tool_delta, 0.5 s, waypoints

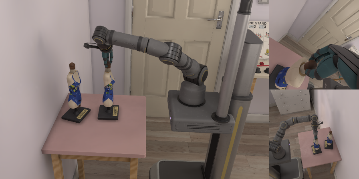R -117 588 1281, 0 100 1, 28 -1 96, 21, tips 13 22 104, 21 54 106, 5 56 105. Base. Camera 1627, 1 50 87, 100 -3 0

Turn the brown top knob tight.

R498500500501500498502t500499500i500501500m500501500
